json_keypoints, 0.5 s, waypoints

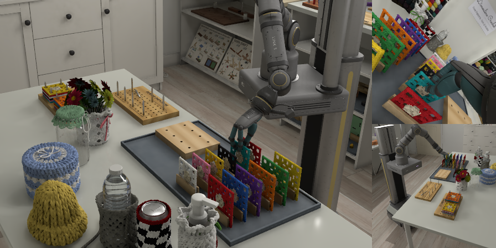R 357 425 90, 20 6 -98, 93 32 21, 3, tips 13 28 105, 18 43 106, 4 45 105. Base. Camera 846 1655 828, -23 -86 -45, -97 25 1
{"arm": {"points": [333.3, 417.1, 207.8, 346.5, 421.1, 88.0, 367.7, 428.3, 92.8], "thumb": [12.8, 28.3, 105.0], "index": [18.1, 43.1, 105.7], "middle": [3.6, 44.6, 104.7]}, "base": [0.0, 0.0, 0.000]}

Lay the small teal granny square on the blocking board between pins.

{"arm": {"points": [348.7, 355.0, 327.5, 354.6, 350.9, 207.3, 374.0, 355.3, 209.8], "thumb": [13.6, 38.1, 102.2], "index": [17.8, 40.3, 104.4], "middle": [3.6, 44.0, 104.5]}}
